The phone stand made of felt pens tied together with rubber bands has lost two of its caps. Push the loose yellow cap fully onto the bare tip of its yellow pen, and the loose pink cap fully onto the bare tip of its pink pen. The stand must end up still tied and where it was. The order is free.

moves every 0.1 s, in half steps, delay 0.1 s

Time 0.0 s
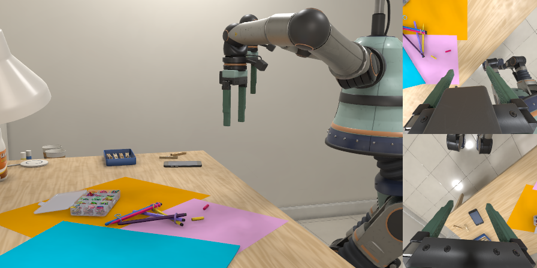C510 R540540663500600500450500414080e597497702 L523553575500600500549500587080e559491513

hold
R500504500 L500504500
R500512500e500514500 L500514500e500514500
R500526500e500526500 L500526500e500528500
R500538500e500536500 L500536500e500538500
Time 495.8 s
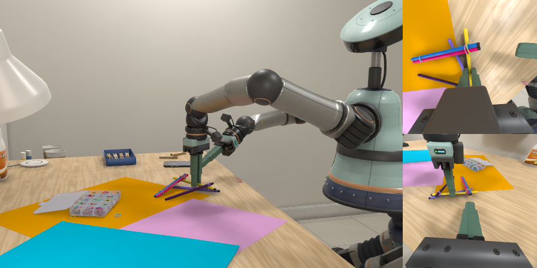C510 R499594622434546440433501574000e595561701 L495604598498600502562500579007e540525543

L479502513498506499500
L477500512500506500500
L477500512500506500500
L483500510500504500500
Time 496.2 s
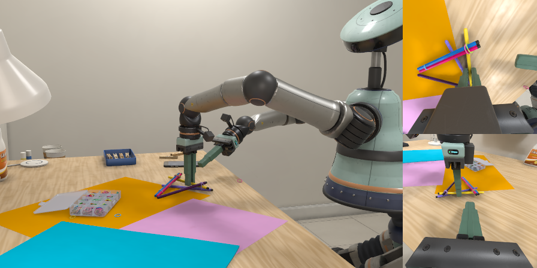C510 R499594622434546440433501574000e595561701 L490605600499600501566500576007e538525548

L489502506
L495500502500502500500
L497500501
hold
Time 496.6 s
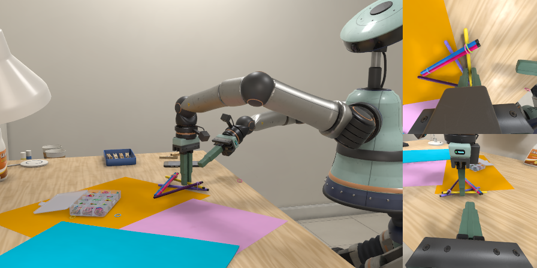C510 R499594622434546440433501574000e595561701 L488605601499600501567500574007e537526551

hold
hold
hold
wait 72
R512490512502506501500 L499500497497500497500
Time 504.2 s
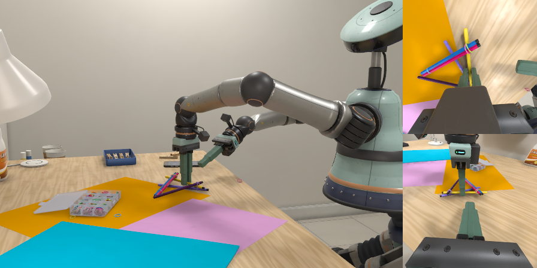C510 R499594622434546440433501574000e595561701 L488605601499600501567500574007e537526551

R524478526503510499500 L497502497496500494500
R532466541502514496500 L496502498494498493500
R537466549502516496500e529464548 L497504497493498495500
R541464555502516496500e537468551 L498502495496496498500
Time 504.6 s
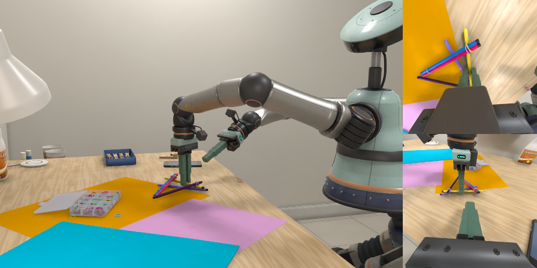C510 R503590628431547445438500579000e598554707 L488605601503600498567499575007e536527554

R541464555502516496500 L497500488500494500500
R540468557502516496500 L495500482500492500500
R541468560501516498500 L493500482500490500500
R541472560502514496500 L492502479500490500500
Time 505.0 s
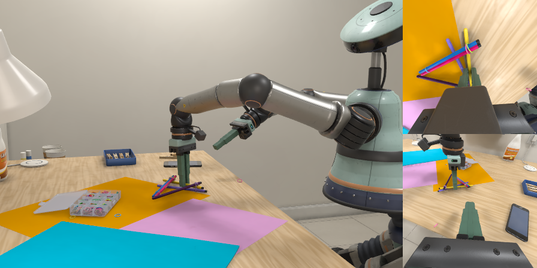C510 R512582640425549455448501586000e607549718 L487605599504600497563500577007e536528553

R540472559502512496500e545478537 L492502479500490500500
R541474562502512496500e551472538 L493502477500488500500
R540476563502512496500 L494500480500488500500
R538478563503512497500 L494500480500490500500
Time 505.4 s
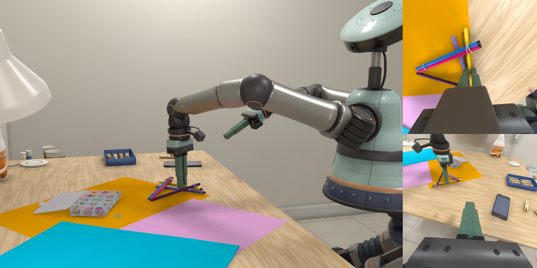C510 R522576653422551463458501591000e617545727 L485605594504600497557500582007e536528551

R538478563503512499500 L494502480498490499500
R539476565501510498500 L492500479498488499500
R539478565502510496500e561480525 L491502481500488500500
R539480565502510496500 L494502484500492500500
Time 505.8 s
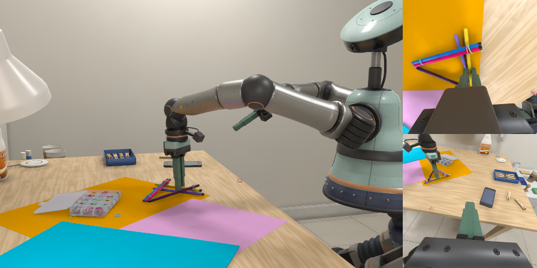C510 R530571667420552470466501594000e630543735 L484605590504600497550500587007e536528549

R538482563502510496500 L497502488500494500500
R529484554501508498500 L499502493
R519488537501506498500
R511496520
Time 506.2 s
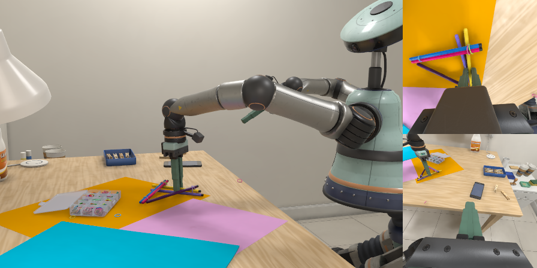C510 R538566681419554476472501596000e643541739 L483605587504600498546500589007e537528548

hold
hold
hold
hold
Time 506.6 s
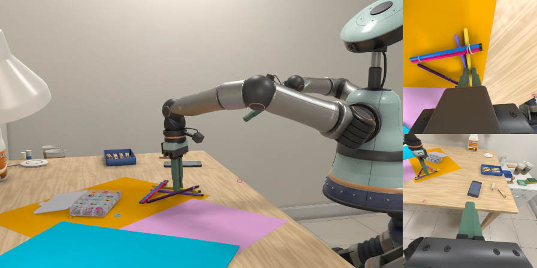C510 R540566683419554478474501597000e645541739 L483605587504600498546500589007e537528548

hold
hold
hold
hold
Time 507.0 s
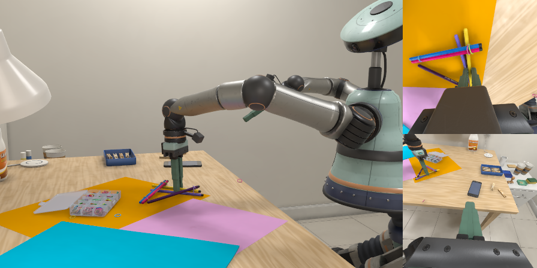C510 R540566683419554478474501597000e645541739 L483605587504600498546500589007e537528548

hold
hold
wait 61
L505500493
L511500485
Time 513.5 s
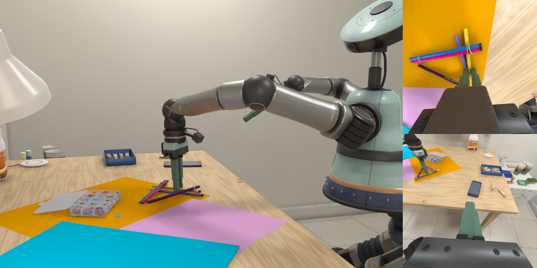C510 R540566683419554478474501597000e645541739 L483605587504600498546500589007e537528548

L514502478500498500500
L516502474
L515500472
L516500470499498497500
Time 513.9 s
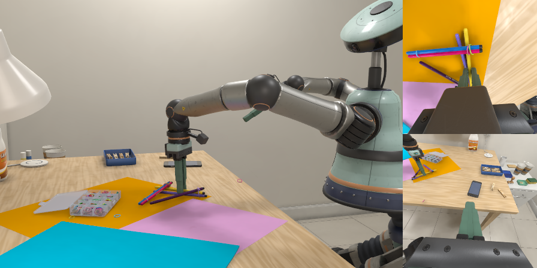C510 R540566683419554478474501597000e645541739 L486606582504600498545500589007e539528542

L514502469
L511502470
L509502469500498500500
L508502466
